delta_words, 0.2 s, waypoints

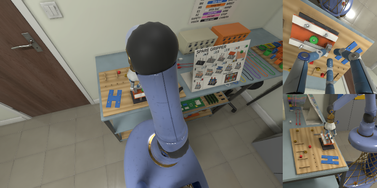R -41 588 437, -7 100 -3, -97 -8 -21, 24, tips 0 -20 147, 17 10 147, -18 10 146. Base. Head -15 57. Camera 728, 0 84 54, 100 0 0

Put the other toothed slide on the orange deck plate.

R up 10 tipaway 0 close 1t500499500i500500500m500500500 B500500500
